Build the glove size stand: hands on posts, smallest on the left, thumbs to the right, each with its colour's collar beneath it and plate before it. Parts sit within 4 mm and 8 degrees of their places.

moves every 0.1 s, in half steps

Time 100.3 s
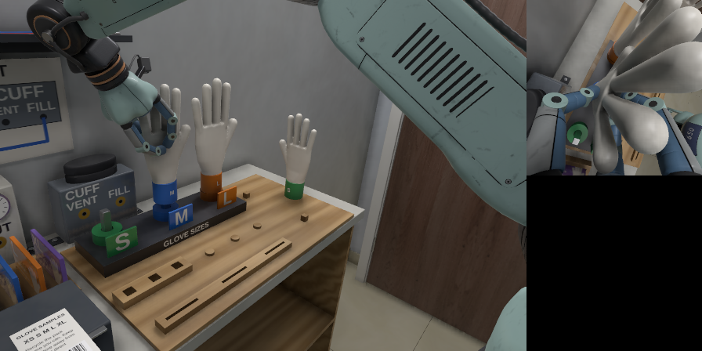C524 R456558409538583540575497434016t500470647i508505644m493506645e508481346

R500522500t500504498i500498499m500497499
R500516500t500499500i501500500m499500500
R500508500t500496500i503501500m497501500
R500504500t500495500i505502500m495502500
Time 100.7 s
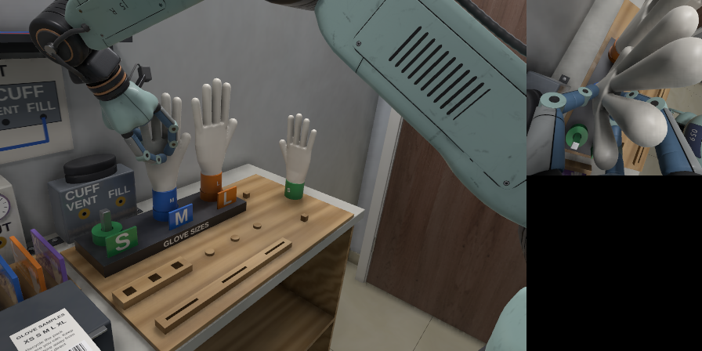C524 R456561410538583540575497434021t500467647i510506644m491507645e507482347

Rt500485500i524513501m475513501
Rt500489500i521512502m478512502
Rt500497500
Rt500506500i507504501m493503501
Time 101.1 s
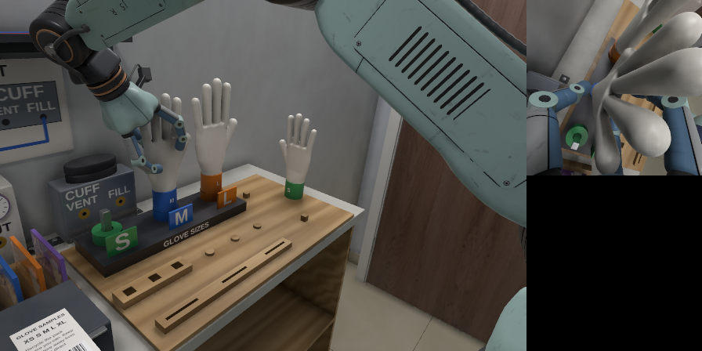C524 R456561410538583540575498434059t500457647i530517646m470518646e507482347

R498498496t500507500m497501500
R486492483
R471484468501498502500
R463470457508490507500
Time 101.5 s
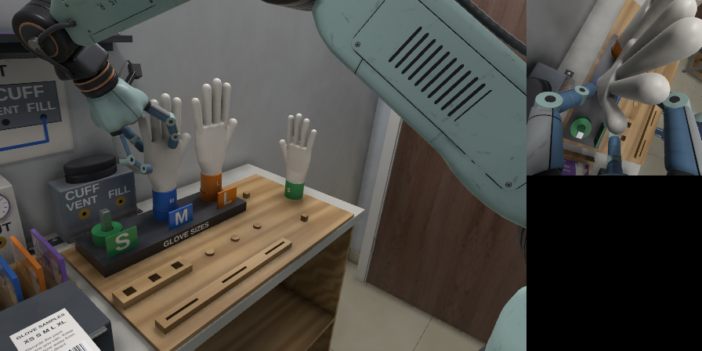C524 R452558405536583542577499436057t500463647i531518647m468519646e506483345

R466452455516484512500
R486428469520484516500
R508412493522484520500
R533414519524486519500
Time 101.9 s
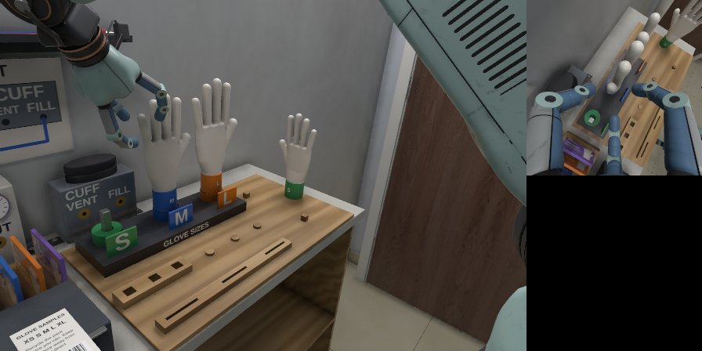C524 R449544400521580557582516446057t500463647i531518647m468519646e515470336

R551424536524490519500
R562436546525488516500
R570444553526486513500
R574456557525484512500
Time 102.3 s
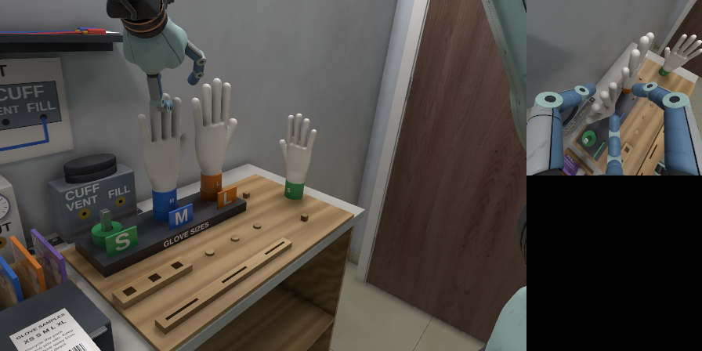C524 R463528412503568574584538461058t500463647i531518647m468519646e533456332

R580466559524480510500
R582476558521476505500
R586484558516474500500
R586492558513472495500
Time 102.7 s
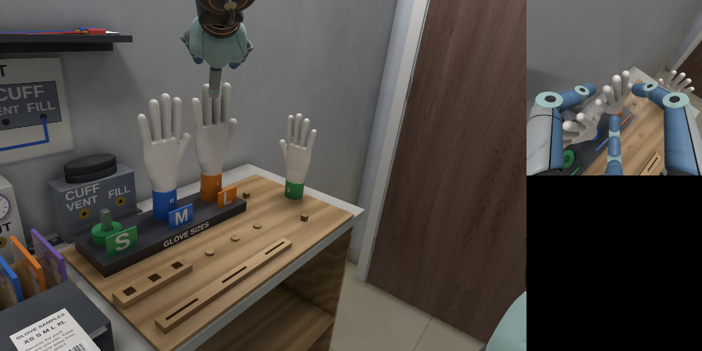C524 R479523424488558581587545481058t500463647i531518647m468519646e551449328

R587498555510470490500
R586506549508470485500
R582512546504472482500
R576516543502472478500
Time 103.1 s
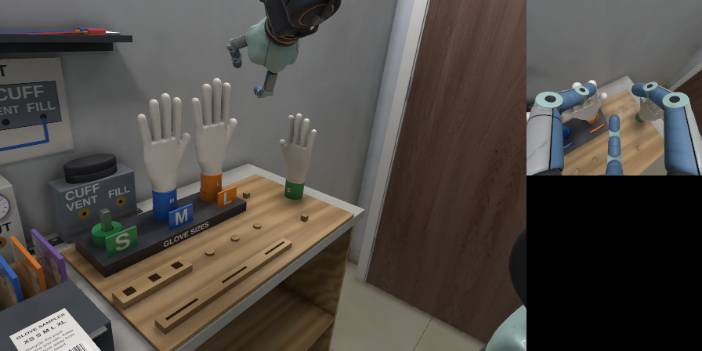C524 R499525437474556579594534506058t500463647i531518647m468519646e559446324

R571520539501474477500
R571524534499474478500
R567528532499474478500
R567534527497474477500
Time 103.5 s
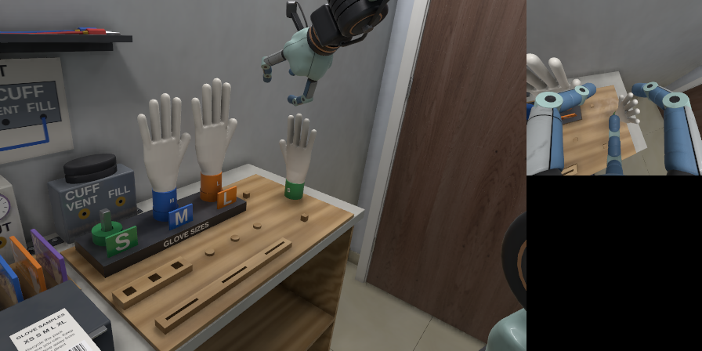C524 R515531444469562572595518526058t500463647i532518647m468519646e560447327

R566540525497474477500
R567546523497474479500
R567554518497472481500
R567564514495470482500
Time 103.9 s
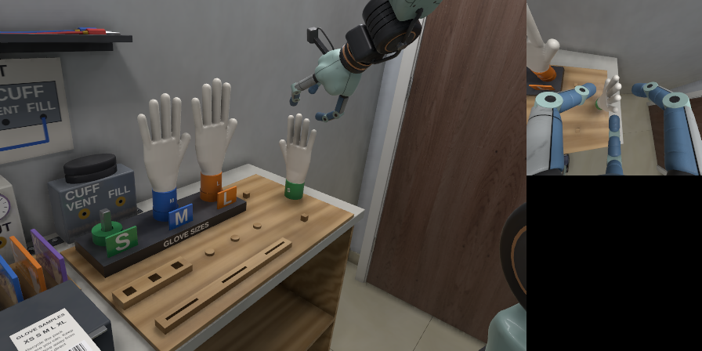C524 R530542448464569563589505546058t500463647i532518647m468519646e560448335

R563572511493470483500
R554584507493470488500
R539592504493470492500
R512584509495468496500
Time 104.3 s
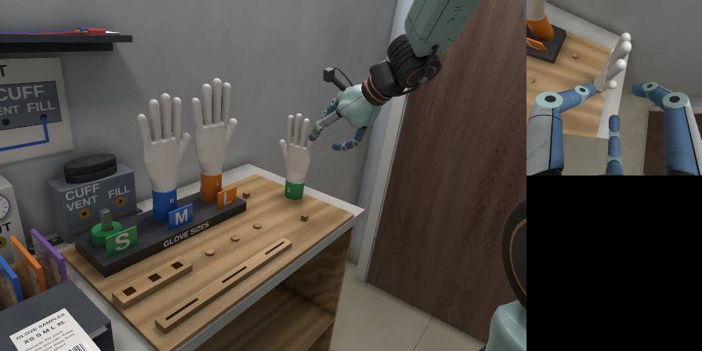C524 R539561448456575549576501565058t500463647i531518647m468519646e563453350

R488570516498470496500
R482546517502478499500
R483524514504486500500
R490508507
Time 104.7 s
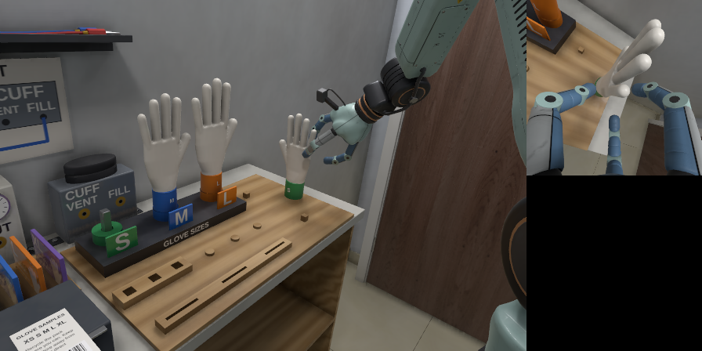C524 R536569451449575543565500576058t500463647i532518647m468519646e563460362

R498502501500498500500
hold
hold
R489506508
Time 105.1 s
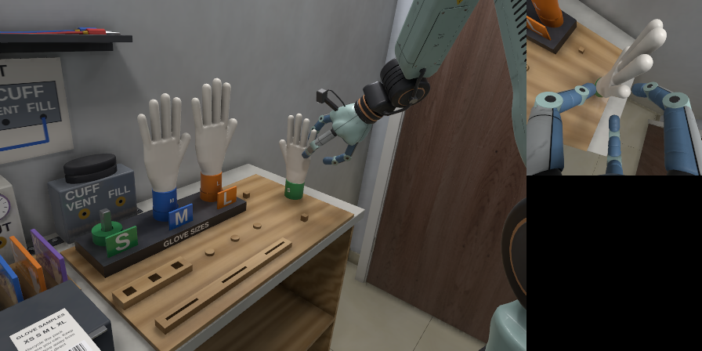C524 R536570452449575543564500576058t500463647i532518647m468519646e563460363

R477514517t500505500i496497500m504498500
R474518519
R476518518t500505500i496497500m504498500
R477516520t500501500i499500500m501499500
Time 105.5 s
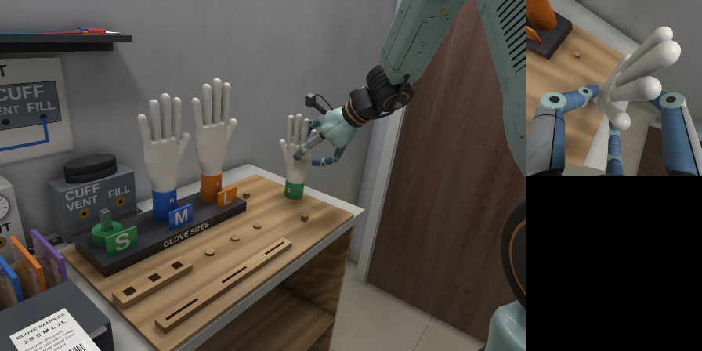C524 R530573456449575543565500576048t500468647i528516647m472517646e561463367

R477516517t500504499i495497499m505497499
R487508509t500502500i498499500m502498500
R496502502t500505499i494497498m505497499
R500500500t500499500i500501500m499500500
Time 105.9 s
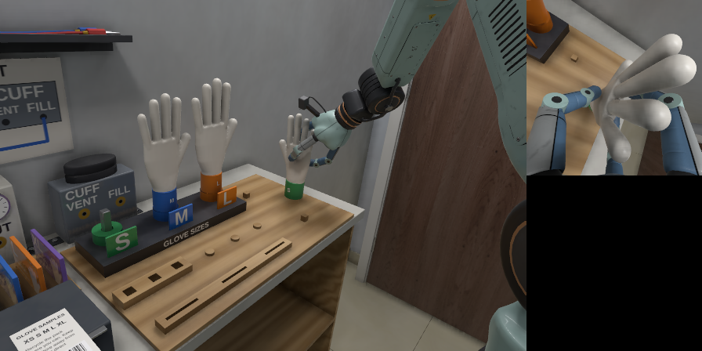C524 R528575458449575543565500576040t500471646i524514646m475514646e560465369

Rt500503499i495497499m504498499
Rt500503501i498499501m502499501
hold
Rt500503501i498499501m502499501
